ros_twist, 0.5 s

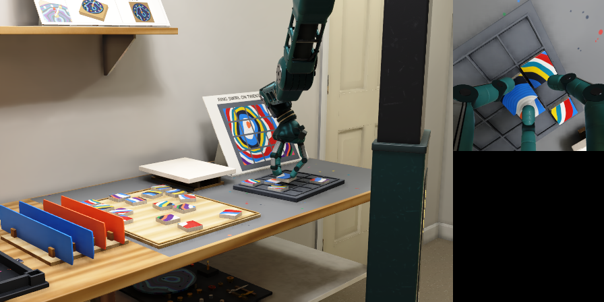R 252 -352 64, 8 21 -97, 98 16 12, 46, tips 0 -30 153, 32 18 152, -24 14 153. Base. Camera -213 1376 479, 35 -92 -19, -94 -35 0

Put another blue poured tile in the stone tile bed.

twist: {linear: {x: 0.000, y: 0.000, z: 0.000}, angular: {x: 0.00, y: 0.00, z: 0.00}}
gripper: {position: 0.031}
thumb: {thumb_x: 0.000, thumb_y: 0.000, thumb_z: 0.000}
index: {index_x: 0.000, index_y: 0.000, index_z: 0.000}
middle: {middle_x: 0.000, middle_y: 0.000, middle_z: 0.000}
cmd_vel: {linear: {x: 0.020, y: 0.000}, angular: {z: -0.025}}
